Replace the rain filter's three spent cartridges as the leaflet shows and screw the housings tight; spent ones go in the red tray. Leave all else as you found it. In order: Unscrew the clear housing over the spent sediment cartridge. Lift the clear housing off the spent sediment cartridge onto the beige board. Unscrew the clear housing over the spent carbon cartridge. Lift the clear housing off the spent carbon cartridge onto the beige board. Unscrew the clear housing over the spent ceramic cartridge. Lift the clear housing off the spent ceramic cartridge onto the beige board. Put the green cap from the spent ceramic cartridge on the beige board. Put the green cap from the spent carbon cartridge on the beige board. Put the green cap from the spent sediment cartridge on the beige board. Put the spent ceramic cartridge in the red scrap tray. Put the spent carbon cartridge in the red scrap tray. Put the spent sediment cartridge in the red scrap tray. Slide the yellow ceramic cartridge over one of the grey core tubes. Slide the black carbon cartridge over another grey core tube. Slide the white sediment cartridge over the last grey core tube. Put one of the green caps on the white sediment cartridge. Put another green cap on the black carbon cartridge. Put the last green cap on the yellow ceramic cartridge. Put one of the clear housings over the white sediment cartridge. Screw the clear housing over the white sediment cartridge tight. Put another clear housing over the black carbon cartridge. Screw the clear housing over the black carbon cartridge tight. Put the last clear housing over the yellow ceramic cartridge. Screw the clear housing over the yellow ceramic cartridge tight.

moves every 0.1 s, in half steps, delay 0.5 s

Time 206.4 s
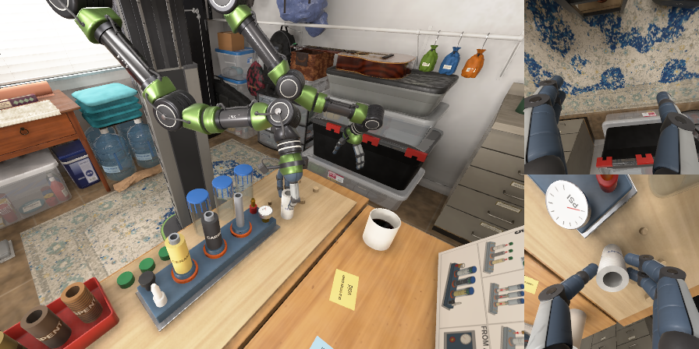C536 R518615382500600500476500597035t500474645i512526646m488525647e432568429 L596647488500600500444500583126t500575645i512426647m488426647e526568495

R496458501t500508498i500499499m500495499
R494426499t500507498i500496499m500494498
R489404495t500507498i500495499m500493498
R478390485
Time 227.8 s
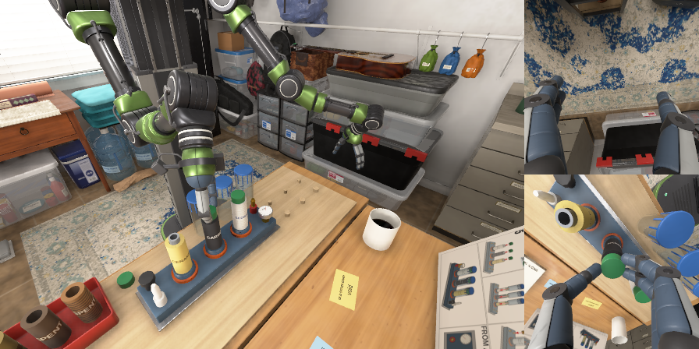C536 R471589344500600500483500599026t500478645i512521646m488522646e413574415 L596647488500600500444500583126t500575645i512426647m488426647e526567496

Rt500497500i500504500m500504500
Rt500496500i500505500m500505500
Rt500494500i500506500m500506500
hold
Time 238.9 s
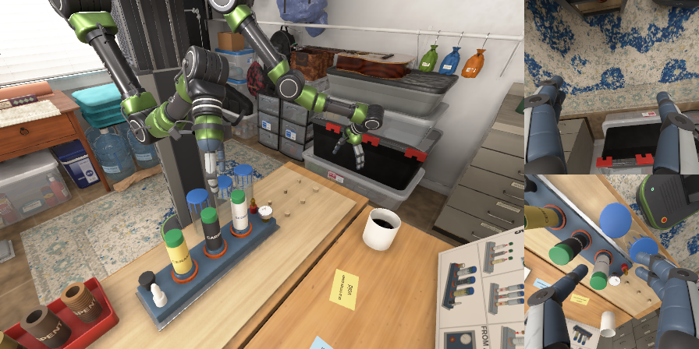C536 R473583369500600499491501600067t500457645i512542647m488541647e412578426 L596647488500600500444500583126t500575645i512426647m488426647e526567495

R510532527
R504524512
R499516506
hold
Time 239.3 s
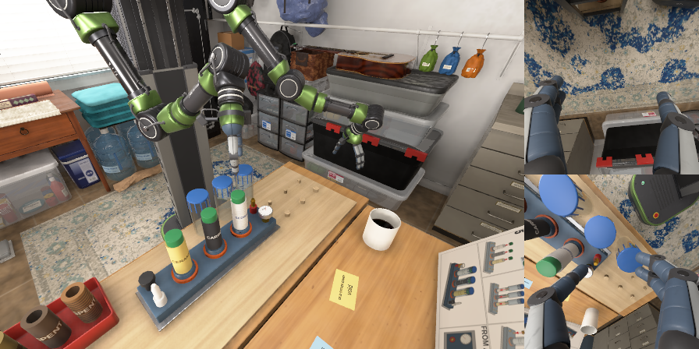C536 R482585390500600499491501600067t500457645i512542647m488542647e414580435 L596647488500600500444500583126t500575645i512426647m488426647e526567495

hold
hold
R496514501
R496530502
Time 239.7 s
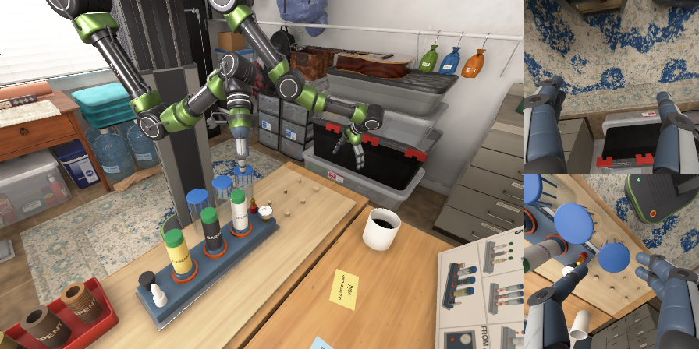C536 R485591396500600500491500600067t500457645i512542647m488542647e413581438 L596647488500600500444500583126t500575645i512426647m488426647e526567495

R496544502
R496548501t500504500i500496500m500496500
R496540501t500505500i500495500m500495500
R496530501t500505500m500495500
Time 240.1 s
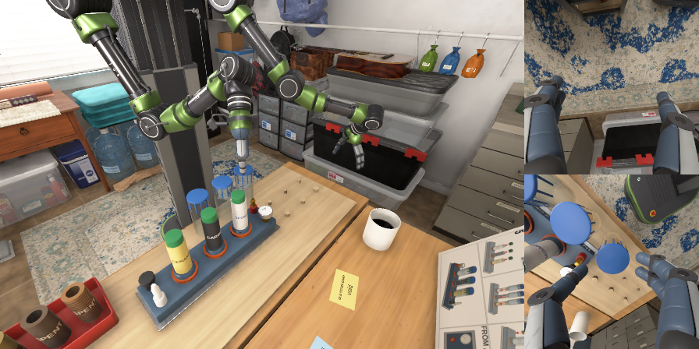C536 R485592397500600500491500600067t500457645i512542647m488542647e412581438 L596647488500600500444500583126t500575645i512426647m488426647e526567495

R498516500t500505500i500495500m500495500
Rt500505500i500495500m500495500
Rt500505500i500495500m500495500
Rt500505500i500495500m500495500
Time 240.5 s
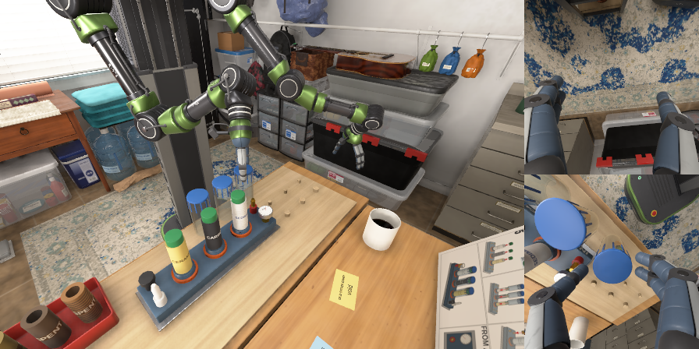C536 R485599397500600500491500600064t500459645i512540647m488540647e410582439 L596647488500600500444500583126t500575645i512426647m488426647e526567495

Rt500499500i500494500m500500499
Rt500505499i500496499m500496499
R498494500t500512497i500492498m500491498e506492497 L498494500e502492500
R498484500t500518496i500489497m500488498e506480497 L498484500e502482500
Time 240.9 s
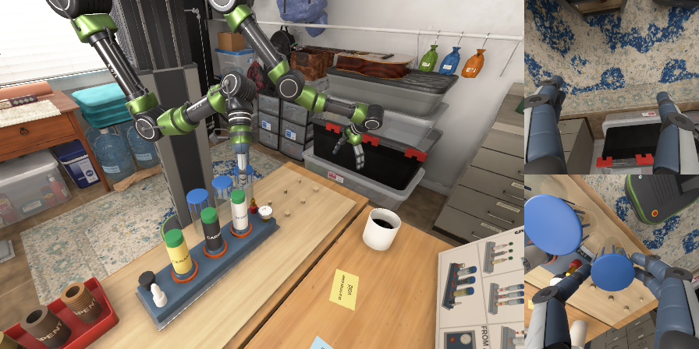C536 R485602397500600500491500600052t500465645i512534647m488534647e408583439 L596647488500600500444500583126t500575645i512426647m488426647e526567495

R498470500t500516496e506466497 L498470500e502468500
R496458501i500487498m500487498e506456497 L498458500e500458500
R496446501e508450497 L498446500e498454500
R496440501e510448497 L496442501e498454500
R498444500e510448497 L496444501e500452500
